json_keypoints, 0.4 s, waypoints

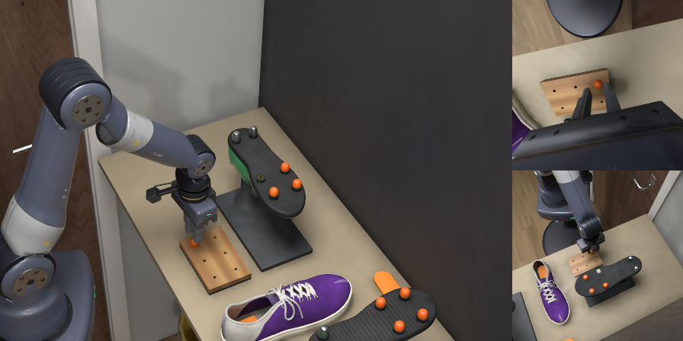R 386 190 63, 0 0 -100, -50 87 0, 25. Camera 377 -1030 1442, 8 71 -70, 100 -7 4
{"arm": {"points": [386.4, 189.6, 183.0, 397.6, 170.3, 63.0, 375.2, 209.0, 63.0]}}

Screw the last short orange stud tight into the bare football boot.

{"arm": {"points": [387.0, 190.4, 154.9, 398.1, 171.0, 34.9, 375.7, 209.7, 34.9]}}
